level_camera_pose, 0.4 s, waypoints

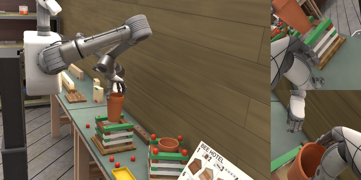R -83 606 1630, -3 100 -3, 64 4 77, 98, tips 9 -5 134, 25 109 136, 7 108 136, -12 105 131. L -85 753 1853, 0 100 0, -8 0 100, 35, tips 14 -25 134, 25 -76 135, 6 -76 135, -12 -77 132. Camera 926, 2 33 94, 100 -7 0
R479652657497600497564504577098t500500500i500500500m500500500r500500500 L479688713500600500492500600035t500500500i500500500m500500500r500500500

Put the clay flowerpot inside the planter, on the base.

R479654658497600497564504577083t497522502i498492502m500494500r501496500 L478688713500600500492500600035
